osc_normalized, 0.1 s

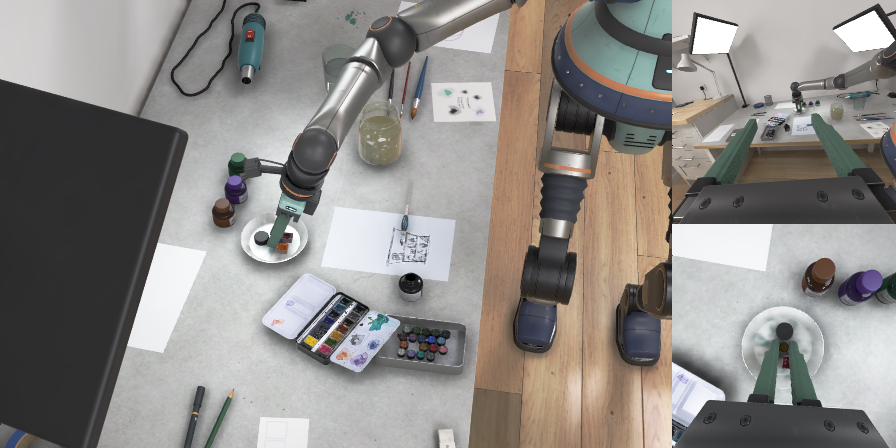R 429 -643 18, 1 -34 -94, -100 0 -1, 14. L 387 67 328, 17 -98 -7, -98 -17 -9, 80. Camera 1517 -312 1313, -65 -13 -75, -17 98 -3

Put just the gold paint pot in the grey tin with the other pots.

[0.005, 0.005, 0.026, 0.000, 0.000, 0.000, 0.74, 0.000, 0.000, 0.000, 0.000, 0.000, 0.000, -1.00]
